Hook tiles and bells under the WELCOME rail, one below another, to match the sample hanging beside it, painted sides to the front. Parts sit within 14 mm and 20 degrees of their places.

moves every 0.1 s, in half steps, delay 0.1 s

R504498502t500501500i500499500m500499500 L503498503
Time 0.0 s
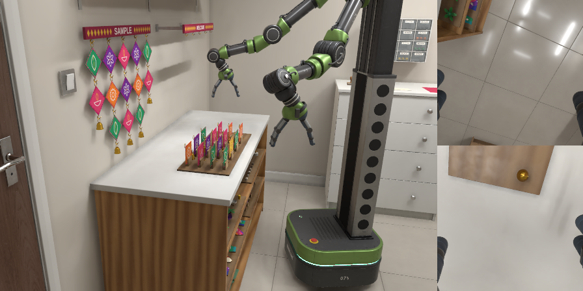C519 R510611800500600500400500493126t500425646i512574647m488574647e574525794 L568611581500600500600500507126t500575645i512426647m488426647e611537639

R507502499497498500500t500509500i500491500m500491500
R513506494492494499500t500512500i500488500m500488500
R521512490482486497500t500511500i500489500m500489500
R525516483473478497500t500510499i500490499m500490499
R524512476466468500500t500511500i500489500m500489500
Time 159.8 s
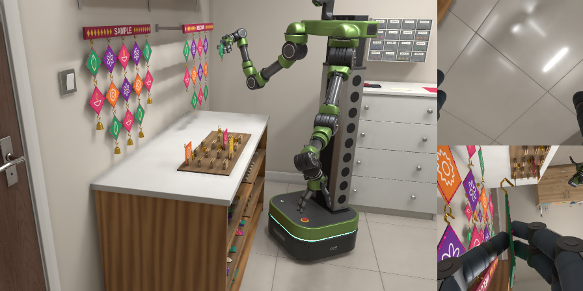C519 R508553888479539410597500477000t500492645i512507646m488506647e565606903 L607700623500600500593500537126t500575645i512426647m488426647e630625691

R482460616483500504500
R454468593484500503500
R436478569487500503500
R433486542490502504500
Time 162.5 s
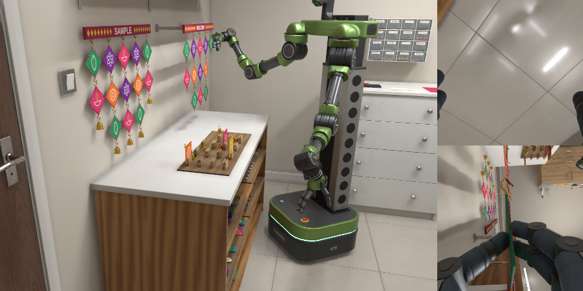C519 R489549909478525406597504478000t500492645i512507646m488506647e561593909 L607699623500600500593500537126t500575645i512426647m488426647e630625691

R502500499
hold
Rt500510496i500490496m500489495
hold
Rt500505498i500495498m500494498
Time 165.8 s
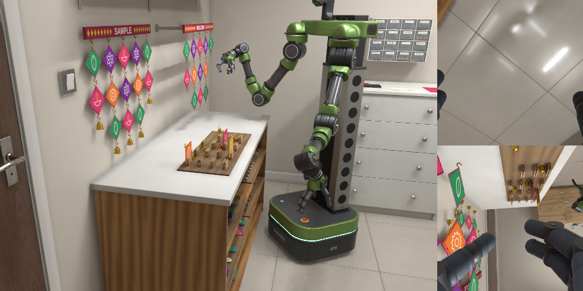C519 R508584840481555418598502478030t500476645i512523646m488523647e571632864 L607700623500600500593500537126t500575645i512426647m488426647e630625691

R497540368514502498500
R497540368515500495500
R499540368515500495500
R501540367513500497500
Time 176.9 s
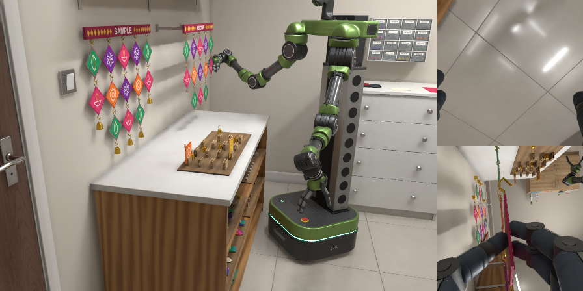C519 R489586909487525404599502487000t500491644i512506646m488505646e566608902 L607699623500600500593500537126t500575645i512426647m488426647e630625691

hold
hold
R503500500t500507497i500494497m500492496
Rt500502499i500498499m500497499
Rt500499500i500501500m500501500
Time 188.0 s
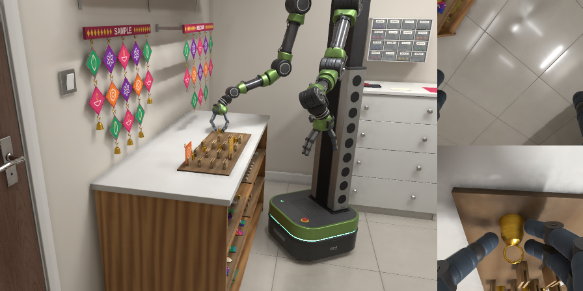C519 R502660786497588452600500494023t500481646i512521646m488520647e596576838 L607633623500600500593500537126t500575645i512426647m488426647e630558691

Rt500506500i500496500m500495500
Rt500501500i500499500m500495500
Ri500501500m500495500
Rt500505498i500498499m500499499
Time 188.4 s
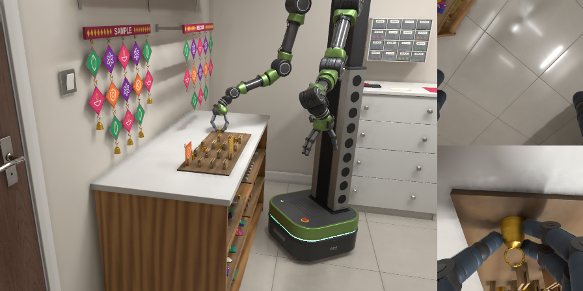C519 R502660786497588452600500494018t500483646i512521647m488516647e596576838 L607633623500600500593500537126t500575645i512426647m488426647e630558691

Rt500509496i500494498m500497498
Rt500509497i500495499
Rt500508497i500494498m500495498
Ri500493498m500494498
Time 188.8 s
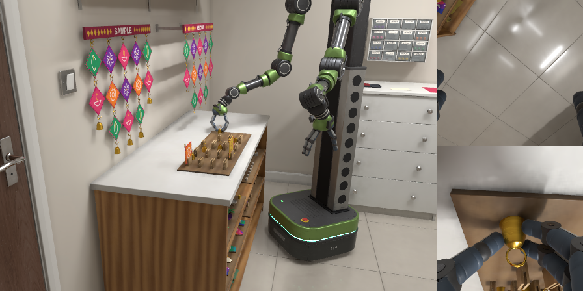C519 R502660786497588452600500494016t500486645i512520646m488517646e596576838 L607633623500600500593500537126t500575645i512426647m488426647e630558691

hold
R503492503
R503476503
R501450504
R499424508
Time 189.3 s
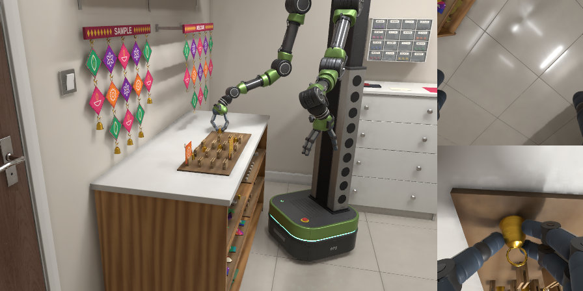C519 R502658786497588452600500494015t500486645i512520646m488516646e597576839 L607633623500600500593500537126t500575645i512426647m488426647e630558691

R498418525500506500500
R498432549500520500500
R496460575500534500500
R495480592501544502500
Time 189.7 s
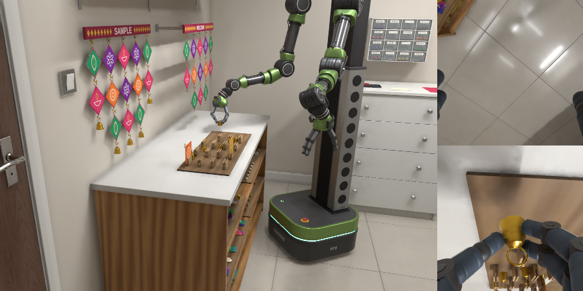C519 R501646791494588452599500488015t500486645i512520646m488516646e603578842 L607633623500600500593500537126t500575645i512426647m488426647e630558691

R493494602503548503500t500509497i500492498m500492498
R494500606503550503500
R492502607503550503500t500510496i500491497m500491497
R492502607503550503500
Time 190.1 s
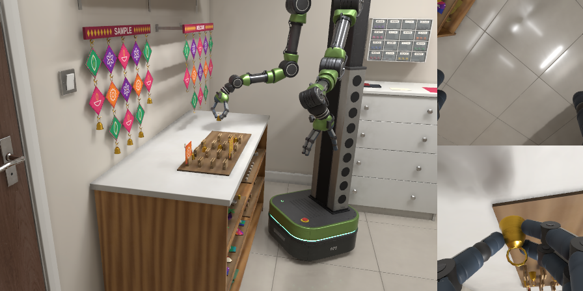C519 R500645807481588457592502462015t500486645i512520646m488516647e610578844 L607633623500600500593500537126t500575645i512426647m488426647e630558691

R492502607504548502500
R492502607504548502500
R494502606504550502500
R493500604503550503500
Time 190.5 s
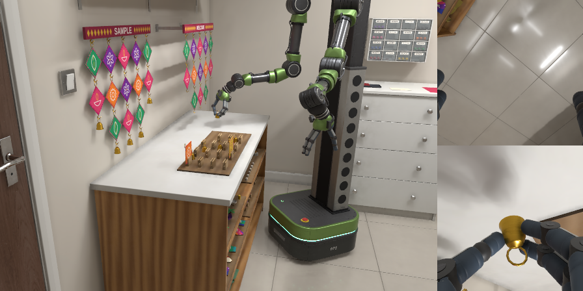C519 R498645825469588465578503438015t500486645i512519646m488516646e614578845 L607633623500600500593500537126t500575645i512426647m488426647e630558691

R493500604503550503500
R491500606504548502500
R491502606504548502500
R491502606504550502500
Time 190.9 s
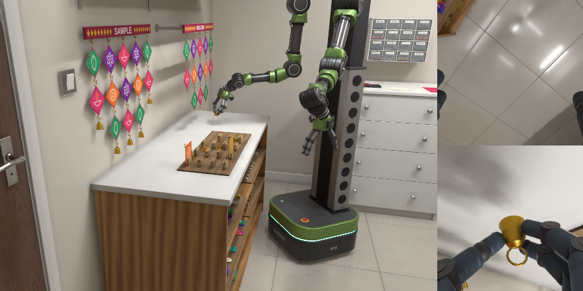C519 R496645843459588477558505418015t500486645i512519646m488516646e613578845 L607633623500600500593500537126t500575645i512426647m488426647e630558691

R490502604504550502500
R488502603504550502500
R481500591504548502500
R469500572503544503500t500508498i500492498m500493497
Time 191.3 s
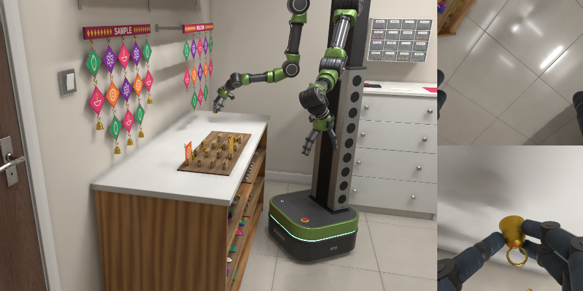C519 R494646860454588491532507406015t500486645i512519646m488516646e609578846 L607633623500600500593500537126t500575645i512426647m488426647e630558691

R462500551501536502500t500509497m500492497
R461500531501528502500t500506498i500494498m500494498
R469498516502518499500
R484498506502510499500 L501498502
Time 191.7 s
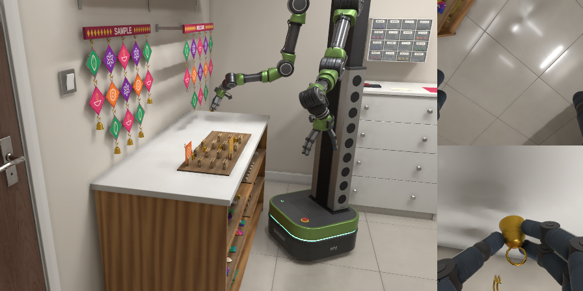C519 R488646869452588501512508401015t500486645i512519646m488516646e600577846 L607633623500600500593500537126t500575645i512426647m488426647e630558691

hold
hold
hold
R492492507500498503500
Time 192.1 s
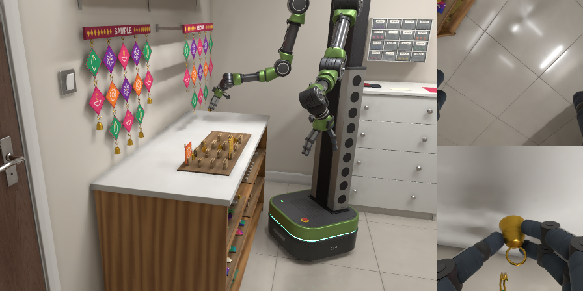C519 R487646869452588503509509401015t500486645i512519646m488516646e599577846 L607633623500600500593500537126t500575645i512426647m488426647e630558691

R486486512497496505500
R481480514495494507500
R481480514495494507500
R478484511
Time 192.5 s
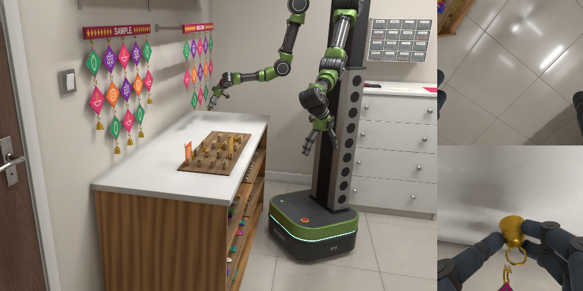C519 R484644870450587501511507401015t500486645i512519646m488516646e598577847 L607633623500600500593500537126t500575645i512426647m488426647e630558691

R477494510
R478504506
R480510504
R487514503
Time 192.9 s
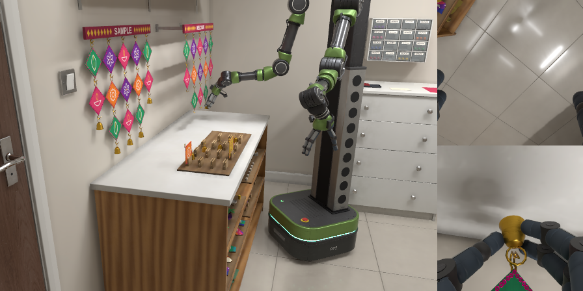C519 R480643872449586499513507401015t500486645i512519646m488516646e595576847 L607633623500600500593500537126t500575645i512426647m488426647e630558691

R493512504
R497508505
hold
hold
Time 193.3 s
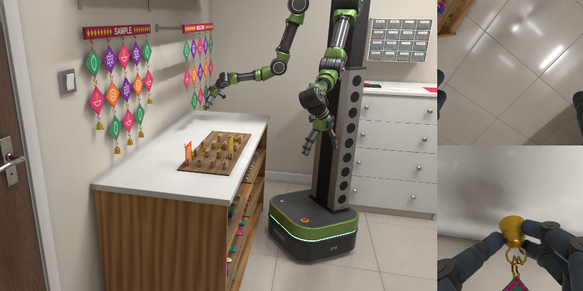C519 R479645872449586499513507401015t500486645i512519646m488516646e593575848 L607633623500600500593500537126t500575645i512426647m488426647e630558691

hold
R501500502t500505499i500495499m500496499
R500502500t500502500i500498500m500498500
Rt500499500i500501500m500501500
Rt500498500i500502500m500502500
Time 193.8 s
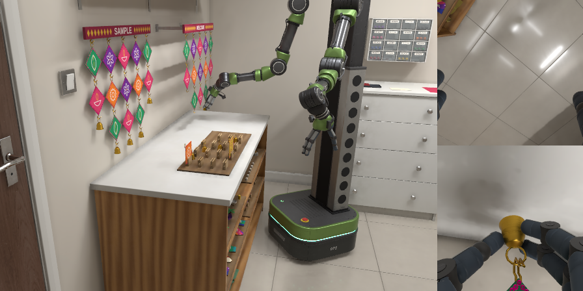C519 R479645872449586499513507401016t500485646i512520647m488516647e592575848 L607633623500600500593500537126t500575645i512426647m488426647e630558691

R503500500t500497500i500504500m500503500
R504500502t500496500i500505500m500504500
R517500504t500486499i500511500m500512500
R531498505t500488499i500508500m500510500
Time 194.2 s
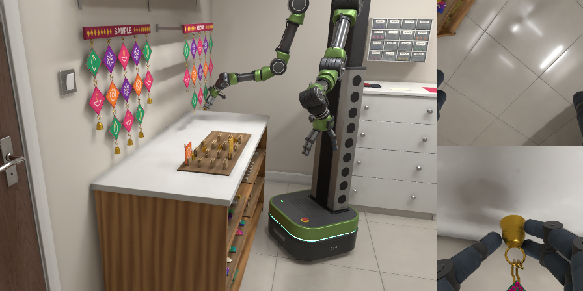C519 R479646872449586499513507401024t500481646i512524647m488520647e593576848 L607633623500600500593500537126t500575645i512426647m488426647e630558691

R555498505i500504500
R575496504
R597496493499502498500i500499500
R609494479497506497500m500501500
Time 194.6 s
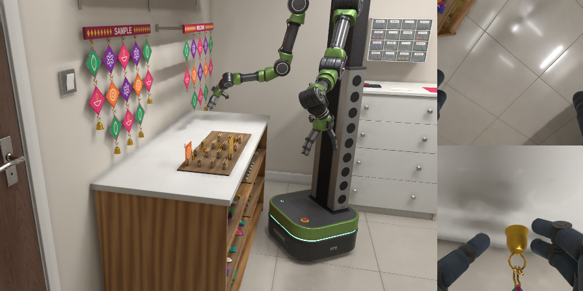C519 R488645873449586499513507401042t500470645i512530647m488529647e604578847 L607633623500600500593500537126t500575645i512426647m488426647e630558691

R615492459498512494500
R613490444496516490500
R611488436497520487500
R611488433495522485500
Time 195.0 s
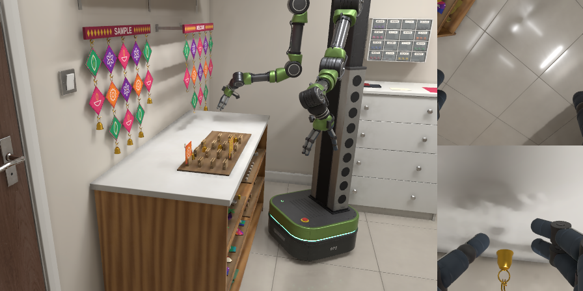C519 R507644866452588502506505400042t500470645i512529647m488529647e621578846 L607633623500600500593500537126t500575645i512426647m488426647e630558691

R611488433494524484500
R611488433493524485500
R611488433493524485500
R610490434494524487500
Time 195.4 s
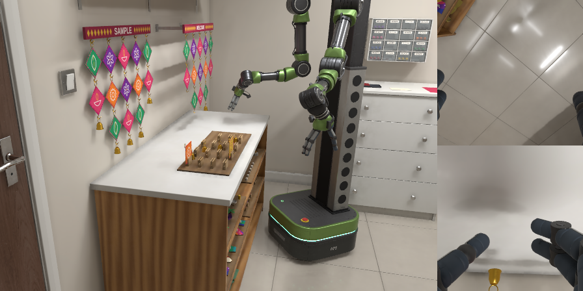C519 R525642854460591505493502400042t500470645i512529647m488529647e632577849 L607633623500600500593500537126t500575645i512426647m488426647e630558691

R601490439495522485500
R589492447495518488500
R568492457495514488500
R552494468496510493500
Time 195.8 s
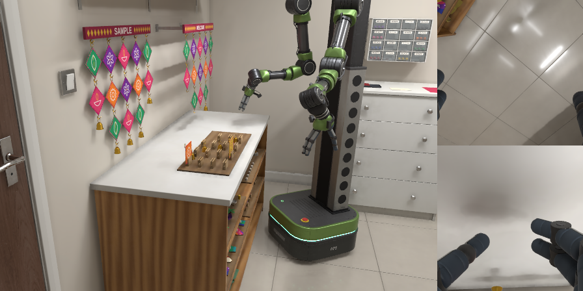C519 R542640844467594507481501402042t500470645i512529647m488529647e637576854 L607633623500600500593500537126t500575645i512426647m488426647e630558691

R530496482498506494500
R515500493
R504500499499502498500
hold
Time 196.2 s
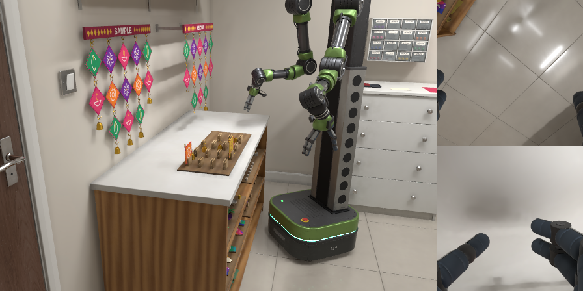C519 R547640841470595507477500403042t500470645i512529647m488529647e637576855 L607633623500600500593500537126t500575645i512426647m488426647e630558691

R501500502
hold
B501502500
B505507499
B510515498
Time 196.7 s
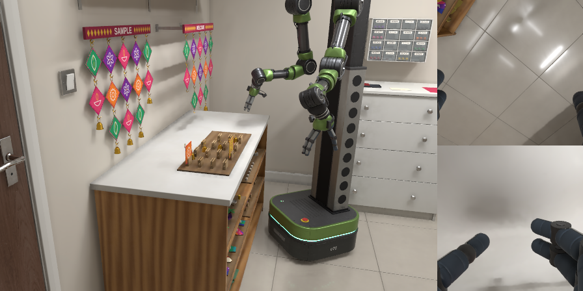C519 R547640840470595507477500403042t500470645i512529647m488529647e637576854 L607633622500600500593500537126t500575645i512426647m488426647e630558690

B515523497
B520531496
B525538495
B529544494
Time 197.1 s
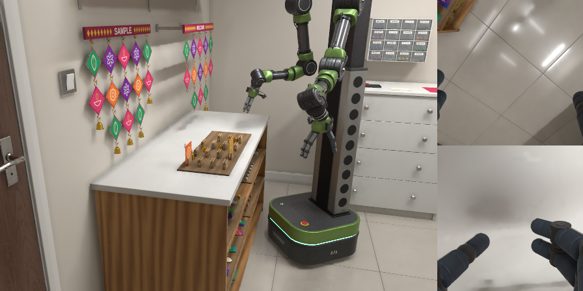C519 R544640827470595507476500403042t500470645i512529647m488529647e635576840 L602633609500600500593500536126t500575645i512426647m488426647e625558676

B532549494
B535553493
B538556492
B539558492
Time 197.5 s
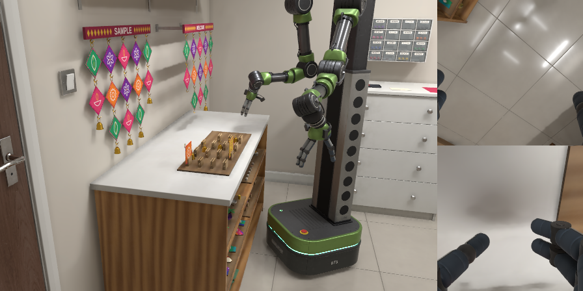C519 R539640803470595508474500404042t500470645i512529647m488529647e630576815 L592633584500600500594500534126t500575645i512426647m488426647e617558651

B539559492
B539560492
B539558492
B537556493
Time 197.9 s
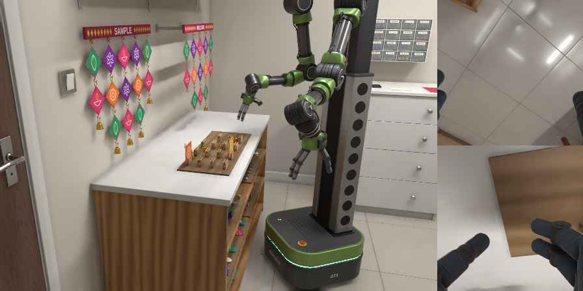C519 R533640776470595509471500404042t500470645i512529647m488529647e624576786 L581633555500600500595500532126t500575645i512426647m488426647e607558622

B535552494
B532548494
B528543494
B524537495
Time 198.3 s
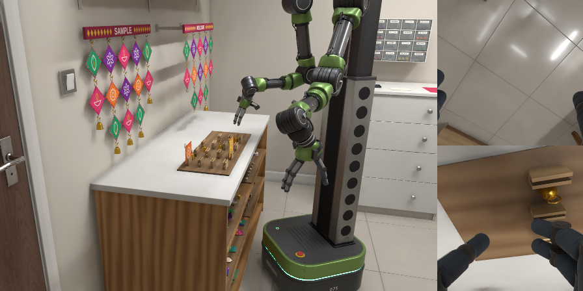C519 R527640754471595510470500405042t500470645i512529647m488529647e619575762 L571633532500600500595500530126t500575645i512426647m488426647e599558599

B519529496
B514522497
B509514498
B504506499
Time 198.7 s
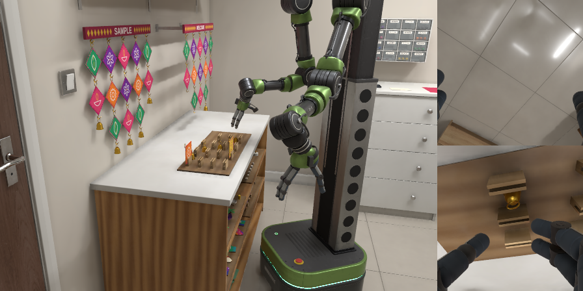C519 R524640743471595510469500405042t500470645i512529647m488529647e616575751 L566633521500600500596500529126t500575645i512426647m488426647e595559588

hold
hold
R502512506t500498500i500502500m500502500 B500500500
R504524505
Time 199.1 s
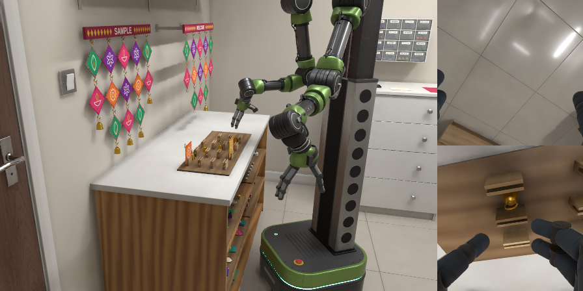C519 R524640744471595509469500405043t500470645i512530647m488530647e616575751 L566632522500600500596500529126t500575645i512426647m488426647e594558588

R504534505
R505536506
R505526506
hold
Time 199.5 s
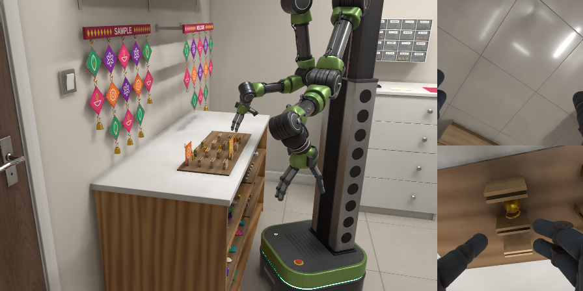C519 R525646744471595510469500405046t500468645i512531647m488531647e616576750 L566633521500600500596500529126t500575645i512426647m488426647e594558587

hold
hold
hold
hold
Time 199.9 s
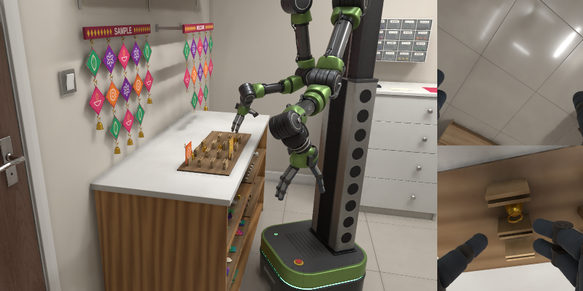C519 R525646744471595510469500405046t500468645i512531647m488531647e616575750 L566633521500600500596500529126t500575645i512426647m488426647e594558587

hold
R501504502501498504500t500504500i500496500m500495500
R501506502502498511500i500495500
R502512499504498517500t500504500i500495500m500495500
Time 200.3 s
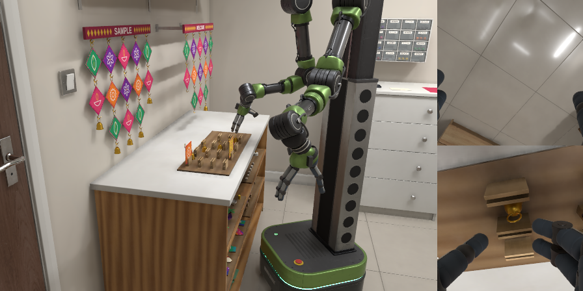C519 R525647744469594510469500405041t500471645i512529647m488528647e617575751 L566633521500600500596500529126t500575645i512426647m488426647e594558587

R500512497506500522500t500504500i500495500m500495500
R500516497507500523500t500504500i500495500m500495500
R502520499507500523500t500504500i500495500m500495500
R502536499t500504500i500495500m500495500
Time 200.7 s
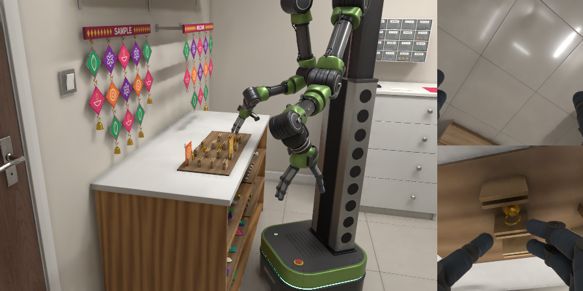C519 R525649744457589514469500405031t500475645i512523647m488522647e619574754 L566633521500600500596500529126t500575645i512426647m488426647e594558587

R502552499502500509500t500504500i500495500m500495500
R500558500t500504500i500495500m500495500
R501552502t500504500i500495500m500495500
R501534502t500504500i500495500m500495500
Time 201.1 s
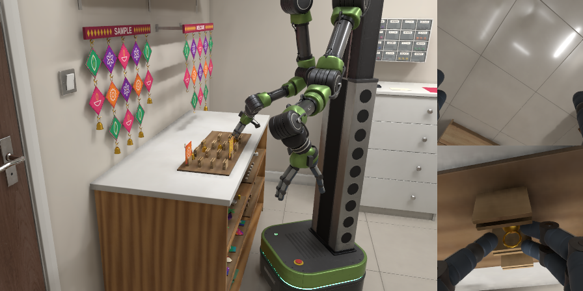C519 R524658743454587515469500405020t500480645i512517647m488517647e616575754 L566633521500600500596500529126t500575645i512426647m488426647e594558587

R503518503t500504500i500495500m500495500
Rt500499500i500499500m500495500
Rm500494500
Ri500500499m500494500
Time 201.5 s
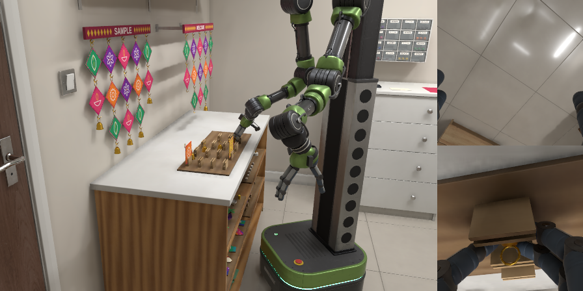C519 R525660743454587515470500405018t500480645i512517647m488512647e616575753 L566633521500600500596500529126t500575645i512426647m488426647e594558587

Rt500503499i500497499m500499499
Rt500507498i500494498m500497498
Rt500511496i500491497m500494496
Rt500512496i500490497m500492497
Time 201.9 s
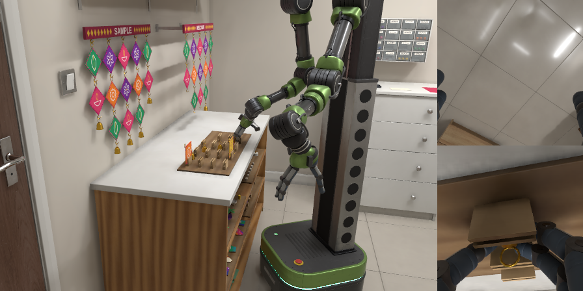C519 R525660743454587515469500405016t500481645i512516647m488510646e616575753 L566633521500600500596500529126t500575645i512426647m488426647e594558587

R501500502t500511497m500493497
R501492502t500510497
R501478502
R500452503
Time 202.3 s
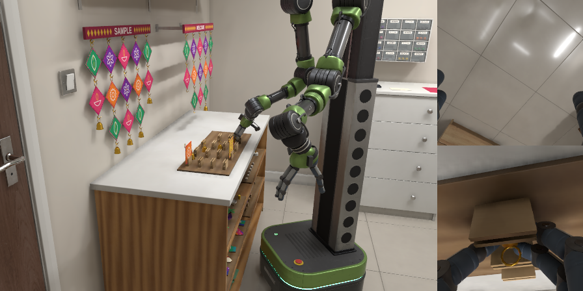C519 R525659744454588514470500405014t500481645i512516647m488510646e616575753 L566633521500600500596500529126t500575645i512426647m488426647e594558587

R497426503
R475418511496498498500
R440430526489496494500
R407452546485492492500
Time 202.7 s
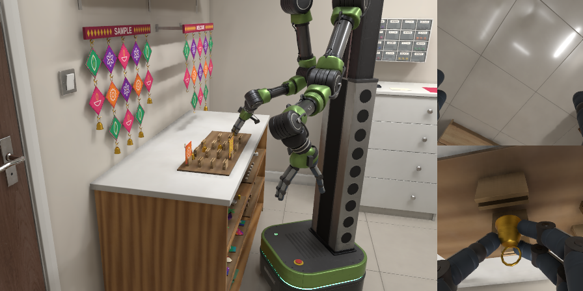C519 R521647745455588512470498404014t500481645i512516647m488510646e618575752 L566633521500600500596500529126t500575645i512426647m488426647e594558587

R389472564485492492500
R389486583488490495500
R397494598490492498500
R410496610493492501500
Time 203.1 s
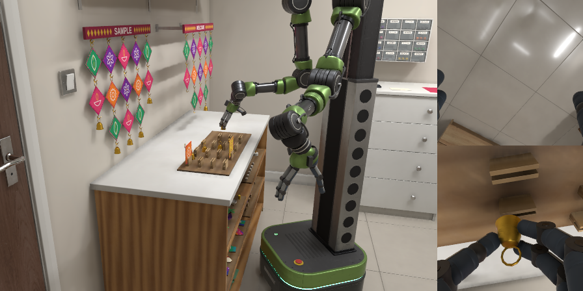C519 R503644756458591502475491404014t500481645i512516647m488510646e607578743 L566633521500600500596500529126t500575645i512426647m488426647e594558587

R422498618494492502500
R433500624497494503500
R441502628501494504500
R452504631
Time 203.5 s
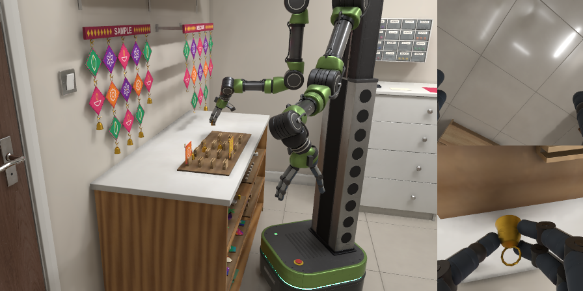C519 R490643776457590498480488403014t500481645i512516647m488510646e594578742 L566633521500600500596500529126t500575645i512426647m488426647e594558587

R462504633504496505500
R473504637507496505500
R480504639507496505500
R491506640508498506500
